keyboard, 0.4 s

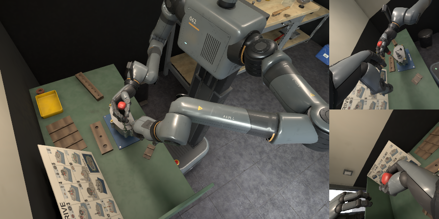R -90 656 418, 32 0 -95, -86 41 -29, 2, tips 17 38 123, 24 56 124, 6 57 124, -14 68 121. L 2 642 326, -1 100 0, 79 1 -62, 58, tips 16 -9 124, 27 -84 125, 6 -84 125, -13 -40 67. Base. Camera 1807, 8 82 57, 99 -10 0

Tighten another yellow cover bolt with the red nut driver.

R> d13 r1 w5 q18 thumb 0 -2 0
